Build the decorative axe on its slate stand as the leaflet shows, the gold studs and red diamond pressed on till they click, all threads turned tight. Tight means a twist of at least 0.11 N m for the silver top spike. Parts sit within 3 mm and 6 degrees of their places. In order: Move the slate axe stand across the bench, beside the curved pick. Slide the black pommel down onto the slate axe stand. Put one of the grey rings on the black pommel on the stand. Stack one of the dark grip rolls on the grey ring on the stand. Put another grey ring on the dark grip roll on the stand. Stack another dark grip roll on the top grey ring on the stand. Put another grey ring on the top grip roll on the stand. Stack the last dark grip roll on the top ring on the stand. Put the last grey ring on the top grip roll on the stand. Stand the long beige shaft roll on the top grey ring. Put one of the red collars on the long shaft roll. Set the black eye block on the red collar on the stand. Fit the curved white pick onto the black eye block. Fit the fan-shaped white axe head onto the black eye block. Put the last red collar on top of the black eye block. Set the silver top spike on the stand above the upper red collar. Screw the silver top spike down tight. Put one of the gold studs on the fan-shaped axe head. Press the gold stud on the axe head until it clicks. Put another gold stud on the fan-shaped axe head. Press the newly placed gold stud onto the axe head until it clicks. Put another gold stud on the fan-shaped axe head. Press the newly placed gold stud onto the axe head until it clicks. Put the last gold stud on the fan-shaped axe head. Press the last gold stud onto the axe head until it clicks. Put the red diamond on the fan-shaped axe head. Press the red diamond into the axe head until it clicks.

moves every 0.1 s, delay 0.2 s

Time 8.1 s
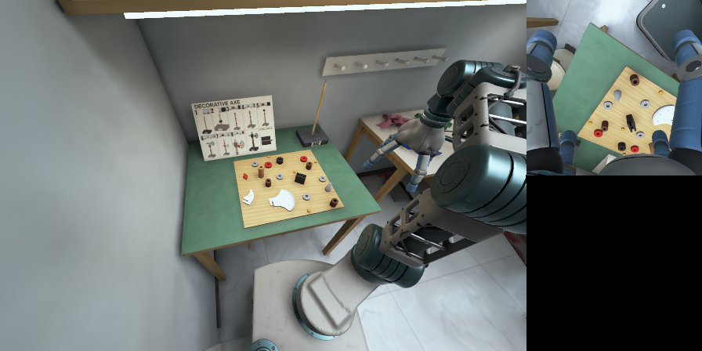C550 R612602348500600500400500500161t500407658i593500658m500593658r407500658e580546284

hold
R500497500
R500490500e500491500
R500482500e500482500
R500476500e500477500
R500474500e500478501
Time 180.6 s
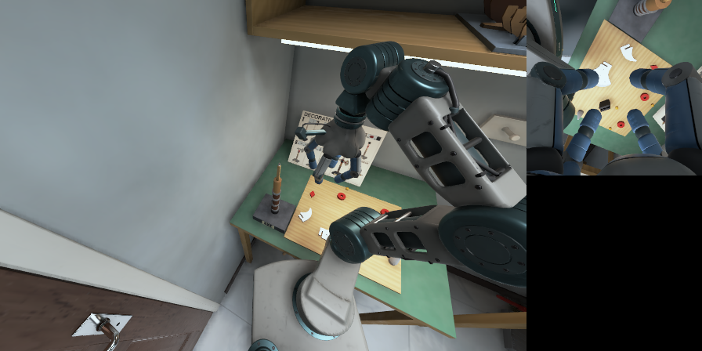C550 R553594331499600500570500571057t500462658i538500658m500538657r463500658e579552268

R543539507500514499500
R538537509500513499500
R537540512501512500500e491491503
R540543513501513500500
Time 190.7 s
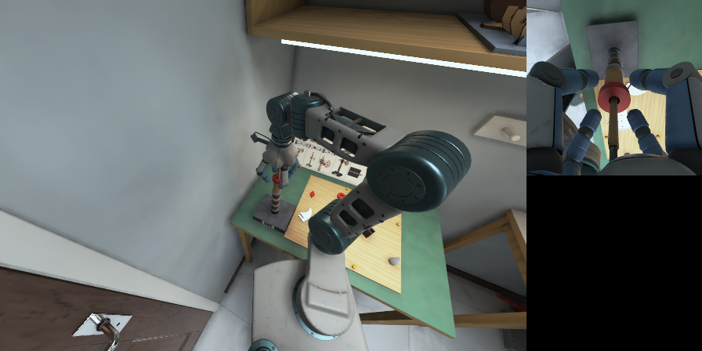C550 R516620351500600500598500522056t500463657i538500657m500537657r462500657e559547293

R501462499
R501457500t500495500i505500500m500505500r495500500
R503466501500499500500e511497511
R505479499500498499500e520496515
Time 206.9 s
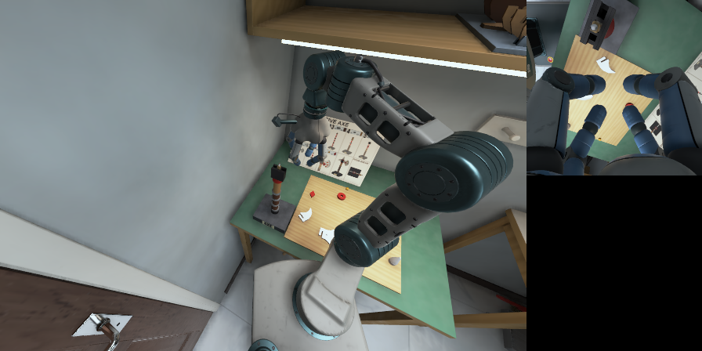C550 R541604356500600500574500568030t500476657i524500657m500525657r476500658e571546291

R530556512500491500500t500508496i487500494m500487494r513500494
R524559510501487499500t500502499i497500499m500497499r503500499
R520561508501484499500t500509496i487500494m500488494r513500494
R515562505501482499500t500513494i482500490m500482490r518500490
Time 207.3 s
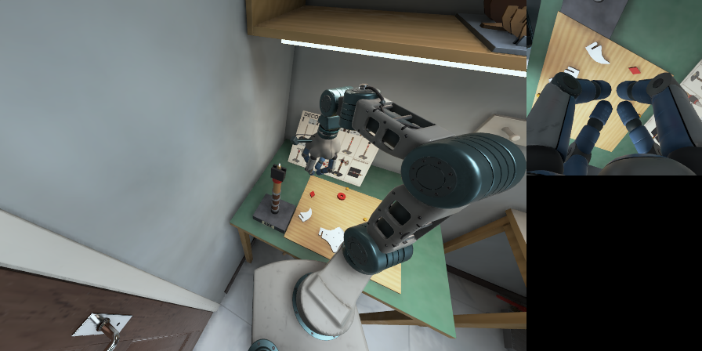C550 R554627361500600500567500575011t500485655i513500654m500514654r487500654e573546294

R512563501501480500500t500499502i503500503m500502503r497500503
R506562494501480500500t500496502i504500502m500503502r497500502
R500559486501481500500t500496503i506500504m500504504r494500504
R493551475501484500500t500501499i498500499m500498499r502500499
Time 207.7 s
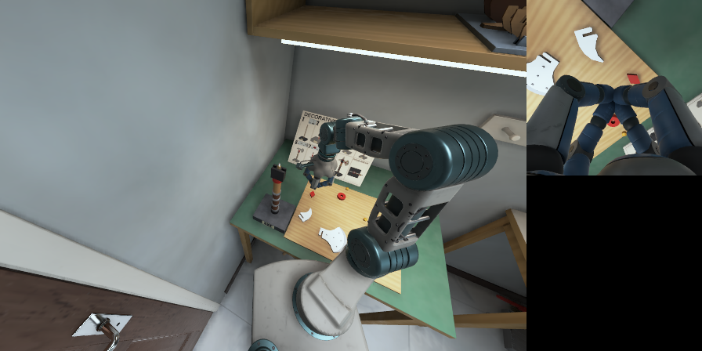C550 R560653362500600499545500590009t500486656i512500655m500514656r488500656e572549303

R488542467501489500500t500498501i503500501m500502501r498500501e496506503
R487528467500494500500t500504498i493500497m500493497r507500497e497504496
R489516472t500508496i488500493m500487493r513500493
R493508485500499501500t500510495i485500492m500485492r515500492
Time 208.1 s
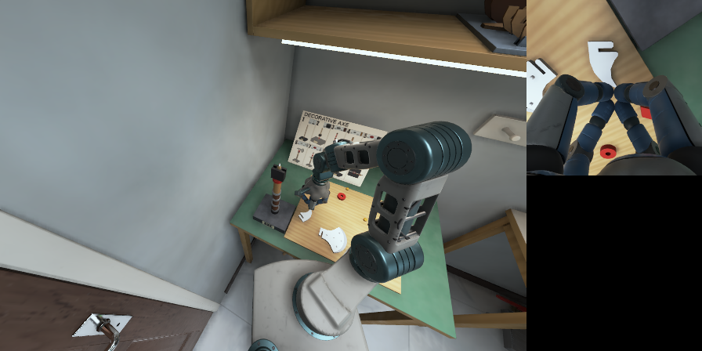C550 R556671350501600500529500596010t500485656i513500656m500514656r487500656e570551306

R497503495t500496502i505500502m500504502r495500502
Rt500496503
Ri506500503r494500502
Ri503500502
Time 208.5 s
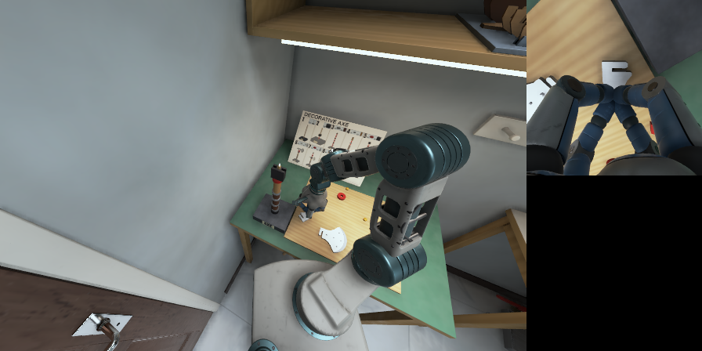C550 R554673346500600500528500596010t500485657i513500656m500514656r488500656e570551305

R500503500i501500501
R500509500
R499515499
R499519500
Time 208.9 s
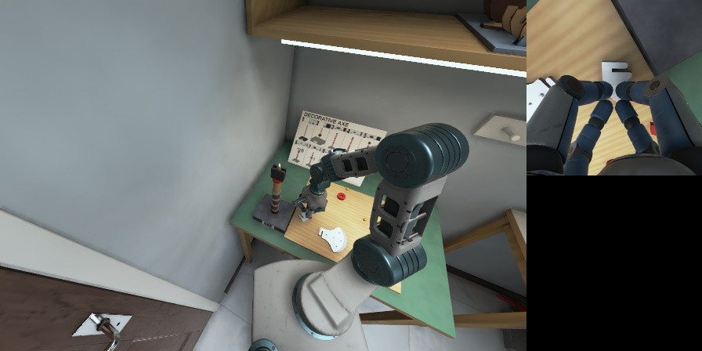C550 R554675346500600500528500596012t500484658i516500657m500515657r484500657e569552306

R500518500
R500513500
R500508499
R501504499500499500500
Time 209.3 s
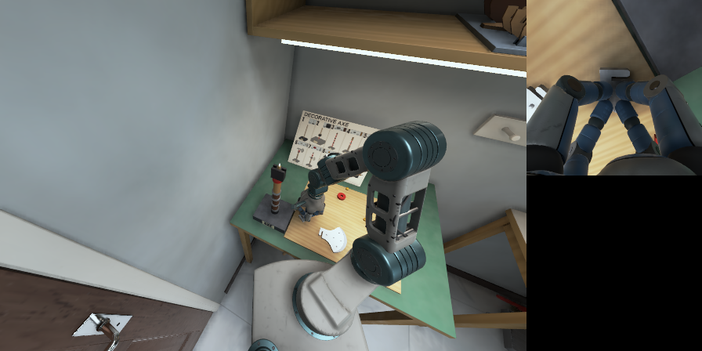C550 R554682346500600500529500596012t500484658i516500657m500515657r484500657e567554312

R503502499500495500500
R505502499500490500500
R507502498500486500500
R509502497500483500500
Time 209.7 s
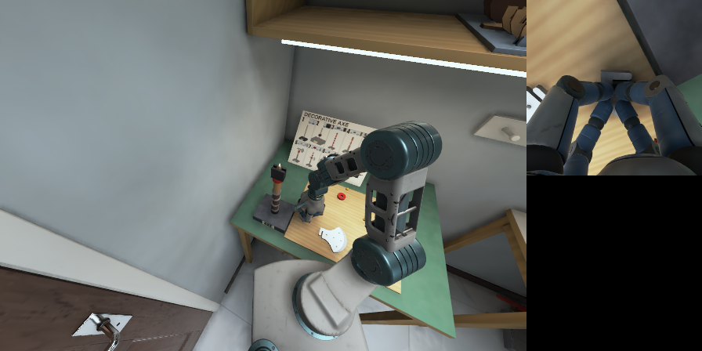C550 R554683346500600500521500598011t500485657i515500657m500515657r484500657e567555313

R510502496500482499500
R510502497500482499500
R508502497500484500500m500501501
R507502498500487500500t500498501
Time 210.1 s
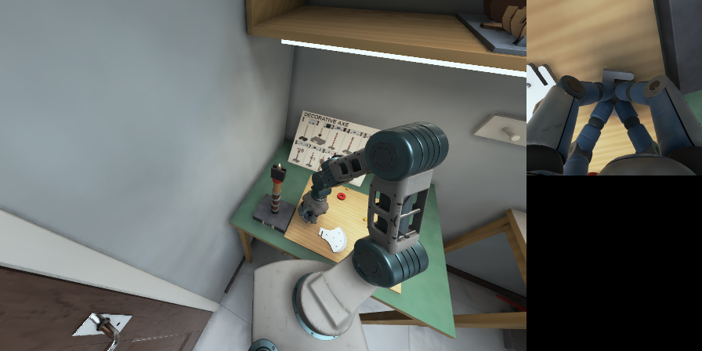C550 R558683345500600500497500600011t500485657i515500657m500515657r484500657e569554311

R506501498500491500500
hold
hold
hold
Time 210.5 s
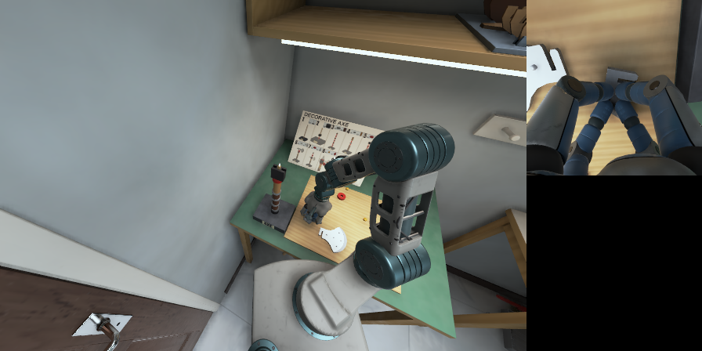C550 R560683344499600500484500599011t500485657i515500657m500515657r484500657e571554311

Rt500497501
hold
R500499499
R500494499
R500487500t500499500
R500483500t500501499
R500483500t500502499
